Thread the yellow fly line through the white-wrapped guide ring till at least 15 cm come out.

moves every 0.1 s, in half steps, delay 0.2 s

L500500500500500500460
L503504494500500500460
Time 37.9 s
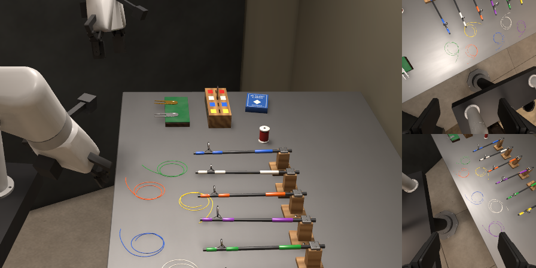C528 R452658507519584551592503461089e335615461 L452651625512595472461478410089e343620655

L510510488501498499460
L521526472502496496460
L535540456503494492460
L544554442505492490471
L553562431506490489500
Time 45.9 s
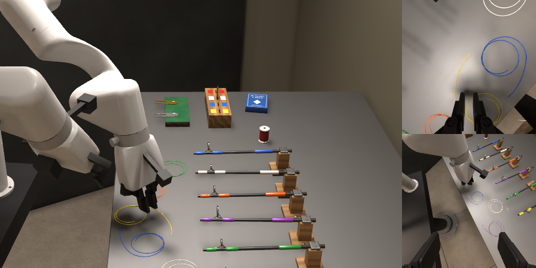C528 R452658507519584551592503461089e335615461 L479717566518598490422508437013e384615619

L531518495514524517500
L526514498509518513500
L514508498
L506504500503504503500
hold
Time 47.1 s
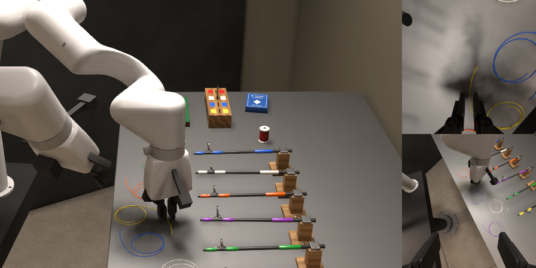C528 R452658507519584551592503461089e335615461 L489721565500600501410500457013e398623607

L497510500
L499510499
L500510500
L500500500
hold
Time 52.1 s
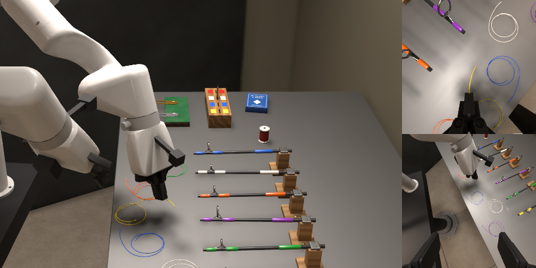C528 R452658507519584551592503461089e335615461 L485709566523594475427500432000e382614622

L501486551504440510500
L501484562504428510500
L501482565504424507500
L506486562505424506500
L515488560503424503500
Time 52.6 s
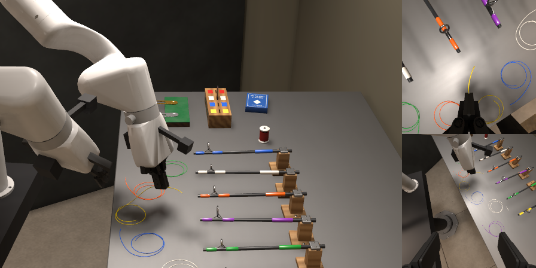C528 R452658507519584551592503461089e335615461 L485707575525596486458498409000e379613625

L532494549503428500500
L543502540503436497500
L543506520503454497500
L534506510501474499500
L523506504501488499500
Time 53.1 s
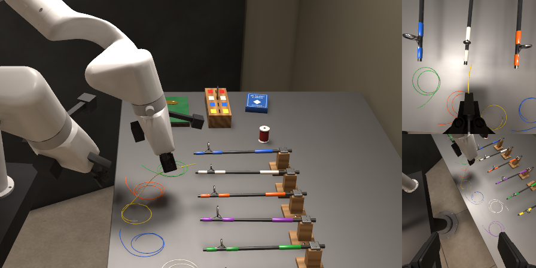C528 R452658507519584551592503461089e335615461 L489705588526596503513499401000e381614625

hold
hold
hold
hold
hold
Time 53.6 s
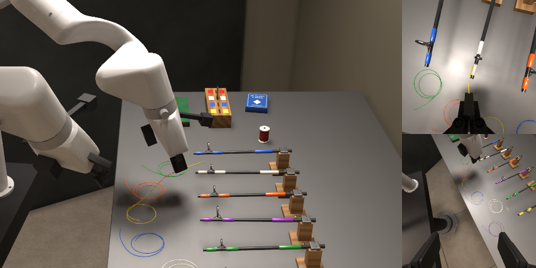C528 R452658507519584551592503461089e335615461 L495706590527596509530500405000e385615622

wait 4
L504502499497502511500
L509504497494502522500
L516504496494502522500
L516502496494502517500
L517498498
L518498502
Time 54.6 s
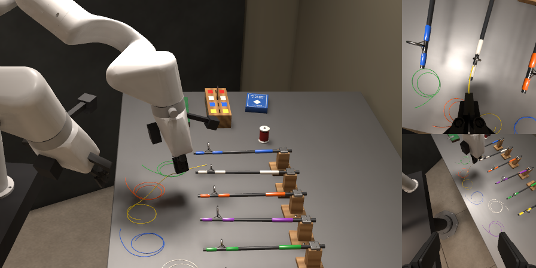C528 R452658507519584551592503461089e335615461 L496706590517598506529500404000e389616619

L518498502
L516498499
L510498502
hold
hold
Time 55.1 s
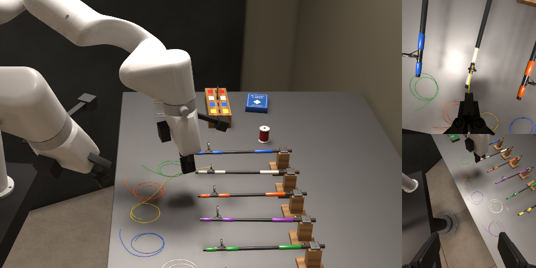C528 R452658507519584551592503461089e335615461 L500706589513599504529500404000e394618617

hold
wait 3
L510498502502510496500
L518494505503518489500
L525494507502518487500
L525494507502514490500
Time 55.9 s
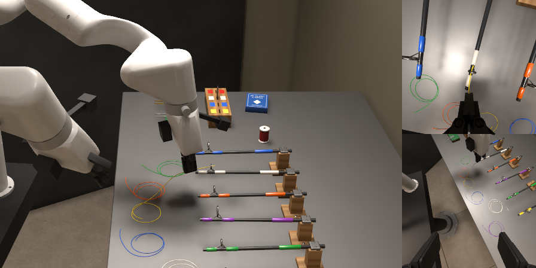C528 R452658507519584551592503461089e335615461 L501706590514599504527500404000e394618617

L527496505502508493500
L525496504502506496500
L515498502
L507500502501502499522
hold
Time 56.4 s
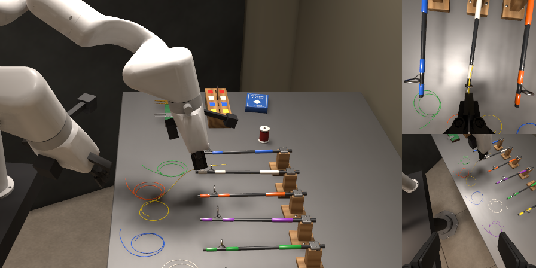C528 R452658507519584551592503461089e335615461 L507704591522598504516500401000e395619617

L500500500500500500500
hold
hold
L499498501
L499492499
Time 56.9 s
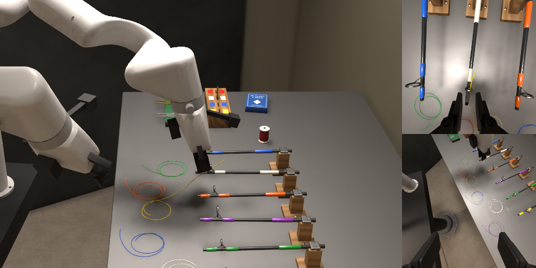C528 R452658507519584551592503461089e335615461 L508704591522597504515500401022e396619617

L500488500
L501488499
L500492500
L500496500
hold
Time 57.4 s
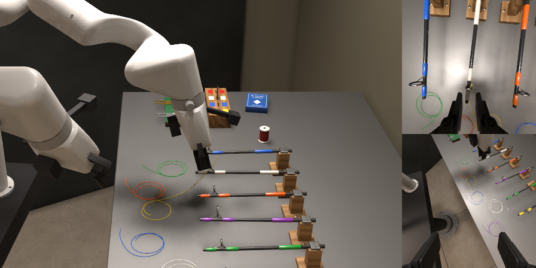C528 R452658507519584551592503461089e335615461 L508703591522597504515500401022e395619617

hold
L508494500500504492500
L517488501501508480500
L527486502502510470500
L531490501503512468500
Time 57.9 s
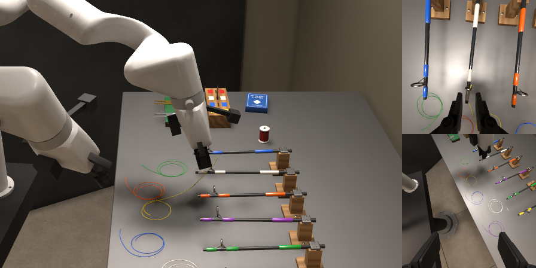C528 R453658507519584551592504461089e335615461 L509701591525597503514500401022e395619617

L531496501503512468500
L527498500502512470500
L516502499
hold
L503498500500500497500
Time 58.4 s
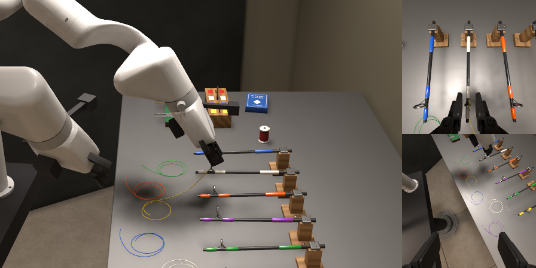C528 R452658507519584551592504461089e335615461 L516700591549587502504500400022e391617619

hold
L500500500
hold
L500500500500500500478
L500500500
hold
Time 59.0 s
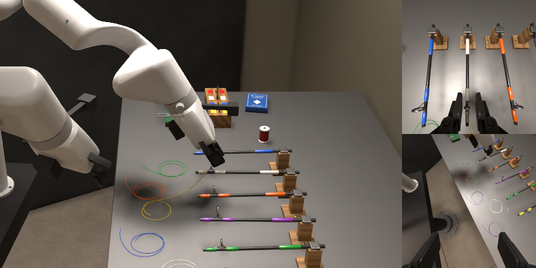C528 R452658507519584551592503461089e335615461 L517700591550586502504500400022e391617619

hold
hold
hold
L506500500
L517500501500502500500
L535500500500504500500
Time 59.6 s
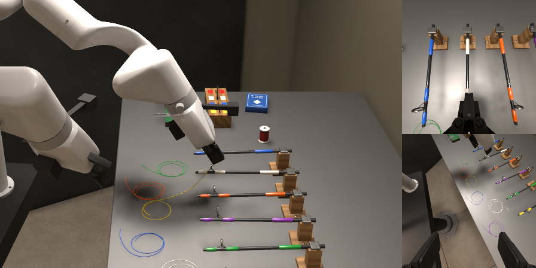C528 R452658507519584551592503461089e335615461 L517700591550586502504500400000e391617619

L550500497500504500500
L562500494500506500500
L571502485500508497500
L578502484500508497500
L580502480500508497500
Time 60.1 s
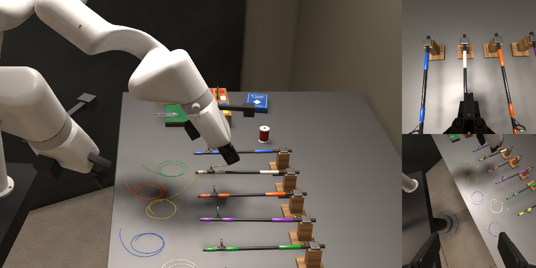C528 R452658507519584551592503461089e335615461 L526700591550587500501500400000e398620616

L583500477500508497500
L581504479500508497500
L583506480500508497500
L579508479499508496500
L566520482499508496500
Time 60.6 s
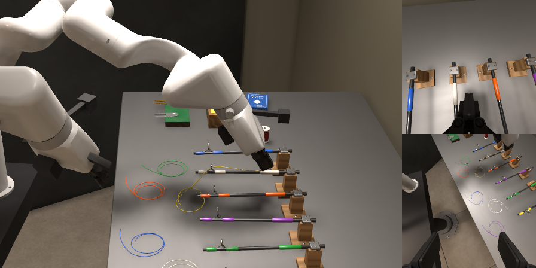C528 R452658507519584551592503461089e335615461 L547700585551586497493500400000e414632612

L541536489
L521544496
L509540497
L503526497
hold
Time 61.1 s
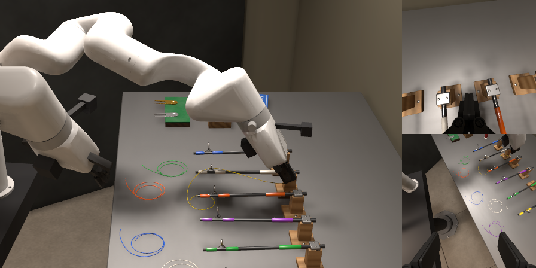C528 R452658507519584551592503461089e335615461 L558707583552585495489500401000e425645611

hold
hold
hold
L500500500500500500516
hold
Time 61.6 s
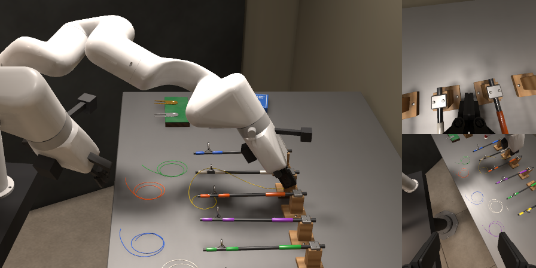C528 R452658507519584551592503461089e335615461 L559710582553585494489500401000e426646611

hold
hold
hold
L499490501
L497476500500500503500
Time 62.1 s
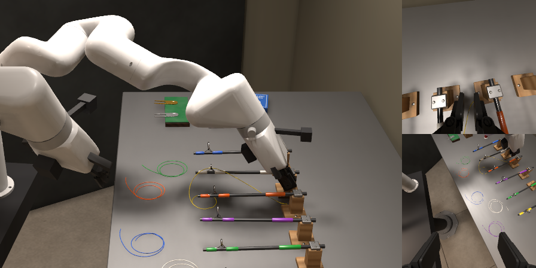C528 R452658507519584551592503461089e335615461 L559710582553585494489500401016e426646611

L493454501
L486436500500502503540
L474424502501500504540
L465412503501500504540
L453408505501500507534
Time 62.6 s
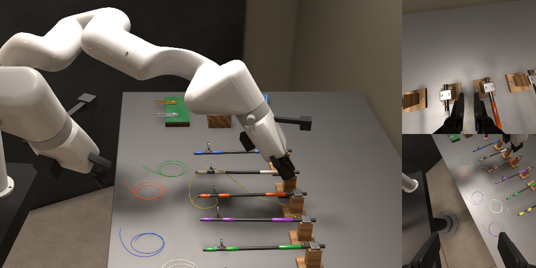C528 R452658507519584551592503461089e335615461 L557703583552585494489500401016e424643612

L449408507
L452414507500500506500
L455426504500500506500
L469446505
L479464501501500504500
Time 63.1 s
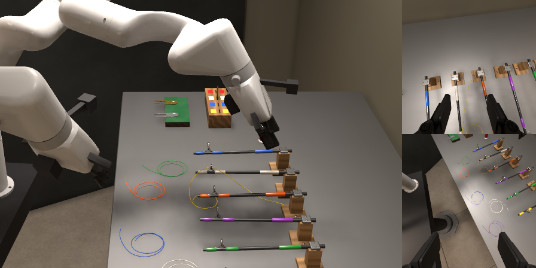C528 R452658507519584551592504461089e335615461 L546679584548587494489500401059e414632614

L490484498
hold
hold
L501500501
hold
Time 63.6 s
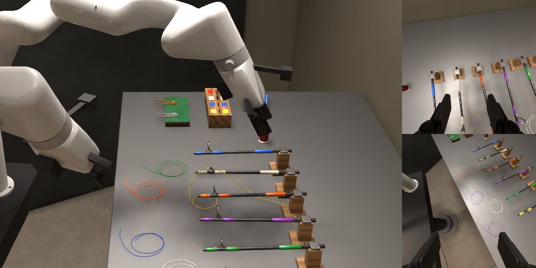C528 R452658507519584551592503461089e335615461 L542673584546588495489500401059e411629615

hold
L500500500
hold
hold
hold
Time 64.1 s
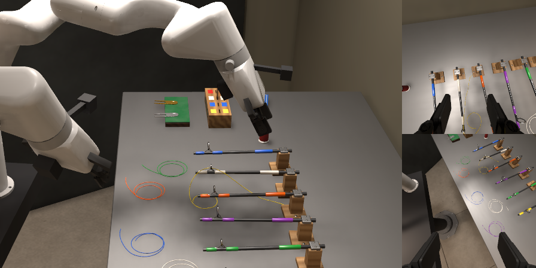C528 R452658507519584551592503461089e335615461 L542673584546588495489500401059e411629615

hold
hold
hold
hold
hold
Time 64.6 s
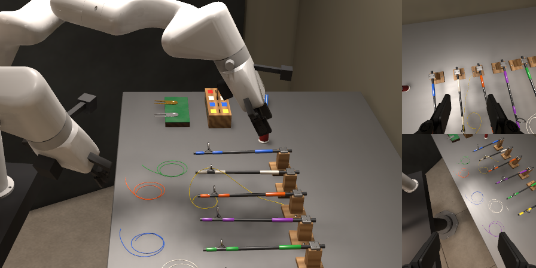C528 R452658507519584551592503461089e335615461 L542673584546588495489500401059e411629615

done
